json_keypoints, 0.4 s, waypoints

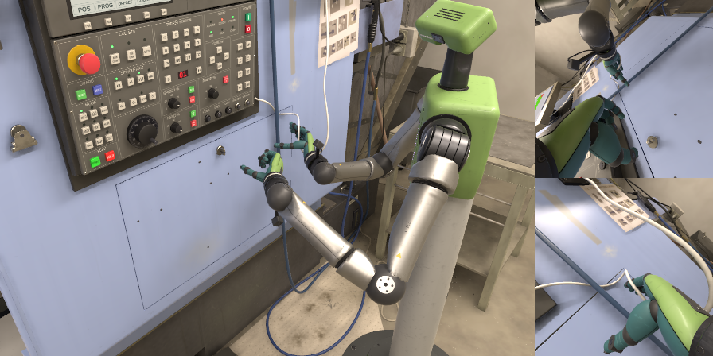R 553 -54 411, 99 -15 5, -15 -95 26, 96, tips 15 -12 123, 21 106 124, 4 106 125, -12 106 122, -28 104 103. L 563 205 432, 94 -35 0, 35 94 0, 39, tips 15 -9 124, 15 -84 125, 7 -43 74, -10 -41 66, -22 -40 59. Camera 99 1254 1069, 32 -80 -51, -93 -36 -1
{"right": {"points": [434.2, -36.3, 405.7, 561.7, 1.5, 396.2, 543.9, -109.0, 426.7], "thumb": [15.3, -11.7, 122.8], "index": [21.2, 105.8, 124.1], "middle": [3.6, 106.1, 125.5], "ring": [-12.4, 105.5, 121.6], "little": [-28.4, 103.8, 102.6]}, "left": {"points": [450.6, 246.1, 431.7, 573.4, 232.4, 432.0, 552.9, 176.8, 432.0], "thumb": [14.6, -9.4, 124.3], "index": [15.0, -83.9, 125.3], "middle": [6.6, -43.3, 73.9], "ring": [-10.1, -40.5, 65.9], "little": [-21.8, -39.6, 59.3]}}

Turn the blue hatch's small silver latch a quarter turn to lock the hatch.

{"right": {"points": [434.3, -44.9, 384.2, 560.9, -5.0, 371.6, 545.7, -115.9, 401.9], "thumb": [15.4, -12.3, 122.6], "index": [21.0, 109.8, 121.2], "middle": [3.7, 106.5, 125.4], "ring": [-12.4, 106.9, 121.6], "little": [-28.5, 104.3, 102.4]}, "left": {"points": [450.7, 246.3, 431.6, 573.5, 232.6, 431.9, 553.0, 177.0, 431.9], "thumb": [14.2, -9.5, 124.0], "index": [14.5, -84.6, 125.1], "middle": [6.6, -43.3, 74.0], "ring": [-10.2, -40.5, 66.0], "little": [-21.5, -39.6, 59.4]}}
